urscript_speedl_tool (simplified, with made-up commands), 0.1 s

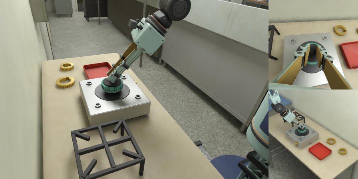R -69 361 650, -62 78 -9, -14 0 99, 24. Base. Camera 514, 3 55 83, 100 -5 0

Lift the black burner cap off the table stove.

speedl(in_tool([0.038, 0.000, -0.046, 0.00, 0.00, 0.00]), a=5)
rq_move(255)
set_base([0.000, 0.000, 0.00])
